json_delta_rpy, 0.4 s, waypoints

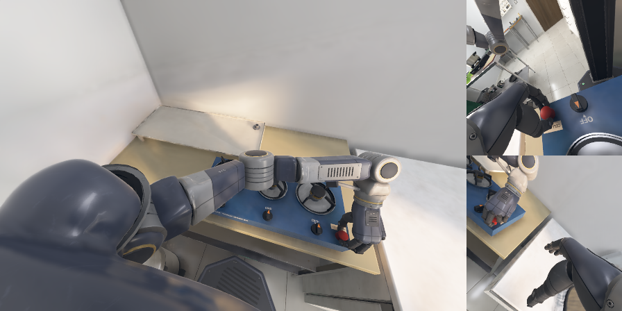R 319 -451 224, 0 0 -100, 94 34 0, 96, tips 15 -12 123, 21 106 124, 4 106 125, -13 107 122, -28 104 102. L 366 -210 83, 0 0 -100, 91 42 0, 21, tips 16 -28 124, 23 -64 125, 6 -64 124, -10 -43 56, -22 -42 51. Base. Head 28 50. Camera 102 32 610, 56 30 -77, 47 -88 0

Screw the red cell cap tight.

{"right": {"position": {"x": -0.4, "y": 0.9, "z": 0.6}, "rotation": {"roll": -0.1, "pitch": 0.0, "yaw": 0.0}}, "left": {"position": {"x": -0.5, "y": 1.0, "z": 0.2}, "rotation": {"roll": 0.1, "pitch": 0.1, "yaw": -1.7}, "grip": 0.06, "thumb": {"thumb_x": 2.0, "thumb_y": -17.2, "thumb_z": -5.2}, "index": {"index_x": -1.2, "index_y": 7.6, "index_z": -2.1}, "middle": {"middle_x": -0.1, "middle_y": 6.3, "middle_z": -2.3}, "ring": {"ring_x": -0.5, "ring_y": 0.4, "ring_z": 0.5}, "little": {"little_x": 0.7, "little_y": 0.8, "little_z": 0.6}}, "head": {"pan": -0.2, "tilt": 0.0}}
